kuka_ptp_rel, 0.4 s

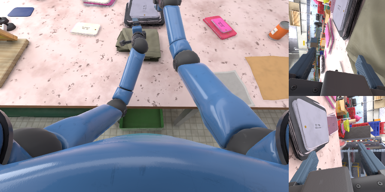R joints -8 64 43 7 -33 -97, 939 -75 267, 94 21 -28, 27 6 96, 90. L joints -23 31 90 -37 -55 -57, 764 51 180, 95 14 -27, -27 -5 -96, 90. Torso joints 490. Base. Head 0 64. Camera 92 0 645, 43 0 -90, 0 -100 0

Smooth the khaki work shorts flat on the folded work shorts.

L: PTP_REL {A1 -3.28, A2 -4.25, A3 0.39, A4 -7.78, A5 -0.88, A6 8.37}
